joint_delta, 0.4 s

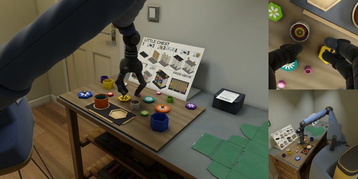R joints 130 19 -116 117 -62 28 47, 632 7 90, 0 1 -100, -75 66 1, 37, tips 0 -31 176, 15 29 177, -15 29 178. Torso joints 430. Base. Camera 300 -876 545, 33 84 -42, 93 -36 2

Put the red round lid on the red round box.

R478429546497506490619502t500499500i500501501m500501500 T499 B500500500
